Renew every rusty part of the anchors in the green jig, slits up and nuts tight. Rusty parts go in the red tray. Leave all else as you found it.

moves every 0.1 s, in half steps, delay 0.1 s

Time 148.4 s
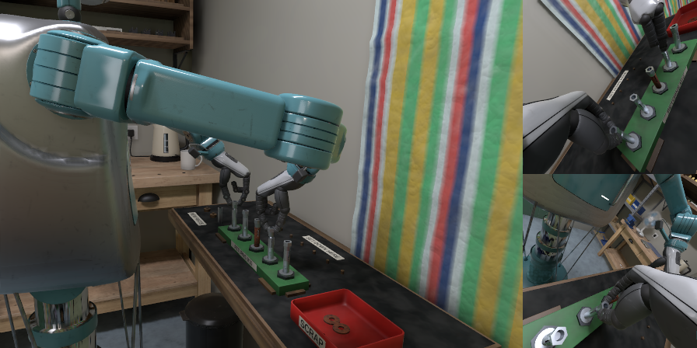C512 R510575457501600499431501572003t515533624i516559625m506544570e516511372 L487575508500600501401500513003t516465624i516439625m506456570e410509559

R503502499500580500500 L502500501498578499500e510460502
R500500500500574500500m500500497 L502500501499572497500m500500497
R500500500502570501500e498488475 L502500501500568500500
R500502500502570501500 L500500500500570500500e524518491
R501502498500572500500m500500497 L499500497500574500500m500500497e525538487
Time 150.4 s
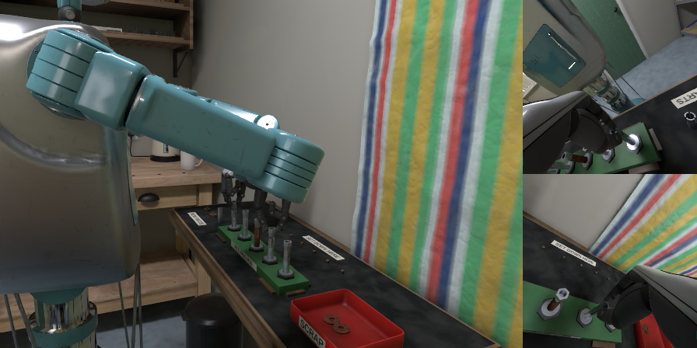C512 R511575456500600500600500503004t516533624i516560625m506545562e511525387 L487575508500600500575500566004t516466624i516439625m507455563e444510540

R500500500500488500500t499498500i500501500 L500500500500488500500t500502500i499498500
R500500500500456500500t500497500i500502500 L500500500500458500500t500502500i500498500
R502500501500418500500t500496500i500503500e517466429 L500500500500420500500t500503500i500497500e446498546
R500500500500396500500i500504500m500500501 L499500502500396500500t500503500i500499500
R499500502500390500500t500499500m500499505 L500500500500392500500
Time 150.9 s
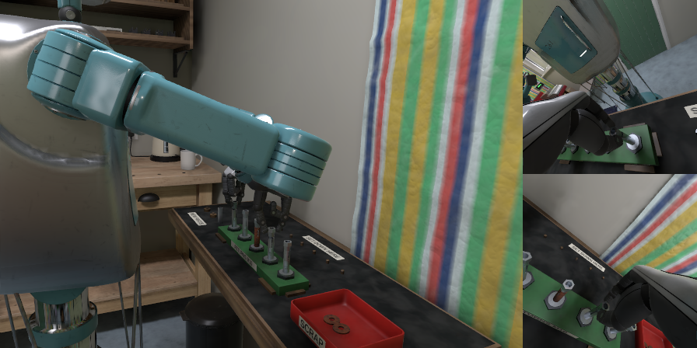C512 R511575456500600500594500534009t515529624i516563625m506545562e513522379 L487575508500600500550500586008t515469624i516436625m507455563e438510545

R497500501500390500500i499502500m500499506e506452428 L500500500500394500500t500502500m500500501e416490550
R498500499499392502500m500500507 L502500501498396499500m500499503
R500500500499404502500m500498504e509438475 L502500501498406499500i500499500m500500505
R502498501502418501500t500499500m500499504 L500500500498420499500t500501500m500501504
R502498501502428501500m500499503 L499498502500430500500m500502507
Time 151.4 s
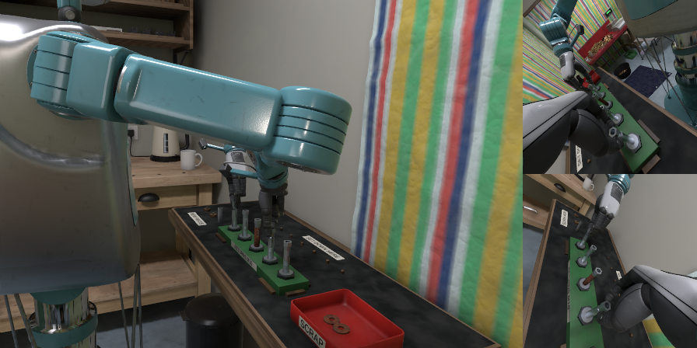C512 R510575456500600498518502598011t515528624i515566625m507543570e516506364 L488575508500600500453500588012t515472624i515435625m507455567e415506558

R502500501502432501500 L500500500500432500500m500501505
R502500501500432500500m500501502 L500500500500432500500m500499503
R500500500500430500500e499534526 L500500500498432499500m500500502
R497500501499426502500e496550529 L500500500500430500500m500500502
R497500501499420502500m500501501 L500500500500422500500
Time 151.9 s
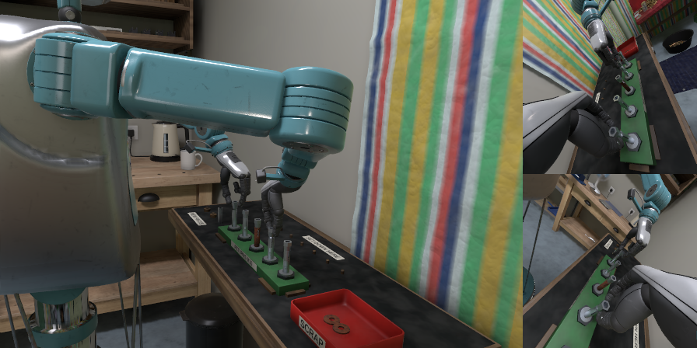C512 R511575457501600499456501590012t515527624i515566625m507543573e516509369 L487575508500600500410500544012t515472624i515434625m507456572e410505559

R497500501500414500500 L504500502501414498500
R498500499500404500500 L504498502501404498500
R498500499500394500500 L502498501501396498500
R498500499500390500500e486494608 L502500501501392498500
R500500500499392497500 L501500503500394500500
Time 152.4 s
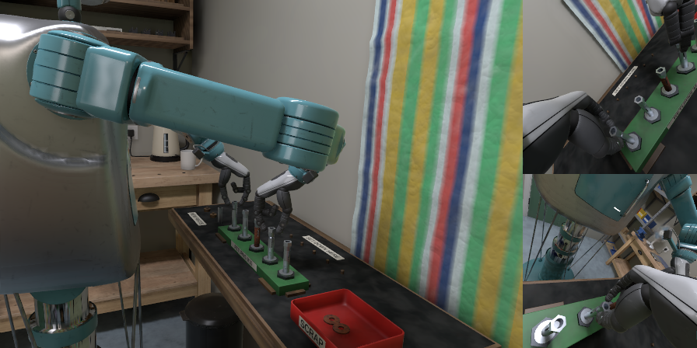C512 R510575456500600500406500534012t515527624i515566625m507544574e515514386 L488575508500600500404500471012t515472624i515434625m507456574e416514556

R503498499499426497500e485482572 L499500502502426501500e559524463
R501500498499468497500 L498500499502468501500
R501500498
hold
Rt500501500i500498500 Lt500498500i500501500
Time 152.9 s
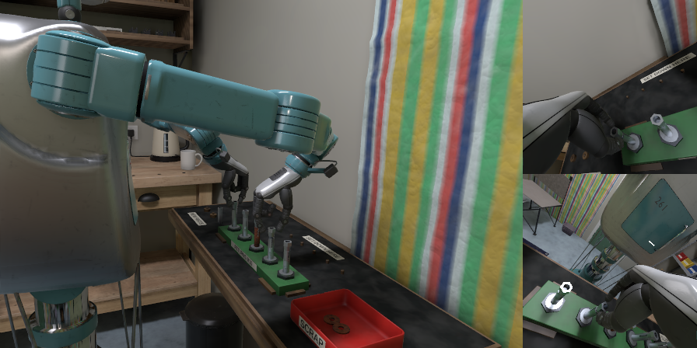C512 R510575456500600501402500481012t515527624i515566625m507544574e512511400 L488574508501600500432500426012t515472624i515434625m507456574e427520549

R502500501498506499500t500505500i500495500 L500502500500502500500t500495500i500504500
R500500500500512500500i500495500 L500502500500504500500
R500500500500514500500t500504500i500494500 Lt500495500i500505500
R500500500500510500500t500504500i501494500 L500500500500504500500t500496500i500505500
R500500500500508500500t500499500i500496500 L500500500500508500500t500501500i500505500
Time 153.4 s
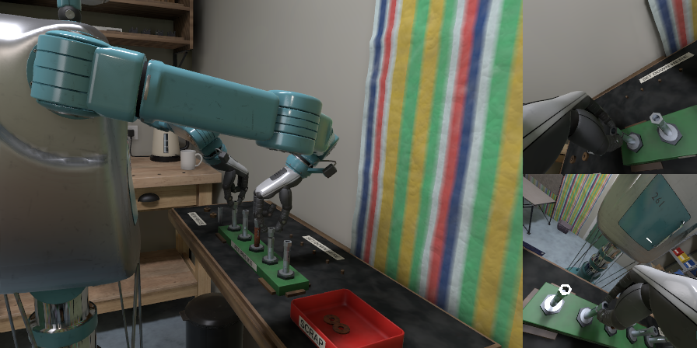C512 R510574456500600500401500488006t515531624i515561626m507544574e512511399 L488575508500600500431500428005t515468624i515438625m507456574e427520549

R500502500500512500500t501504499i501496499 L500500500500514500500t500497499i500503499
R500502500500544500500t501508497i501493497m500500497 L500500500500544500500t501492497i501506497m500500498
R502502501500582500500t502512496i502491496e517500420 L502500501500582500500t501488496i502508496m500500497
R503502499500602500500m500500497 L501500498500602500500
R503500499502608501500i502490497m500500497 L499500497499608502500i501509497m500500497e436454535
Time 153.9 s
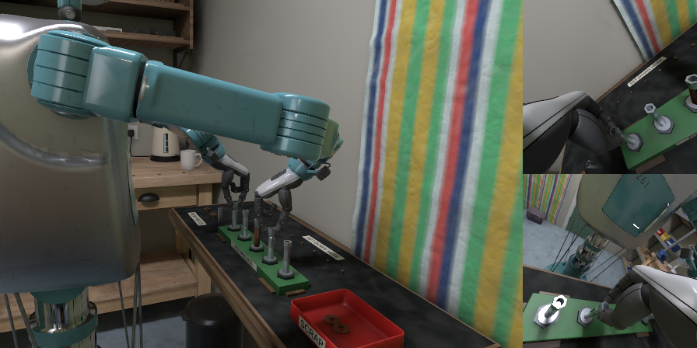C512 R510575457501600499402501521004t515532624i516559625m507544572e515512390 L488575508500600500411500454003t516466624i516440625m507456572e420517554

R500500500502600501500i501490497m500500497 L498500499499600502500t500491498m500500497
R500500500502590501500t502510498m500500497e502476428 L500500500498590499500m500500497e478452514
R502500501502582501500e503458451 L500500500496582498500
R503500499501574498500m500500497 L501498503498574499500m500500497
R501500498500568500500 L502500501500566500500
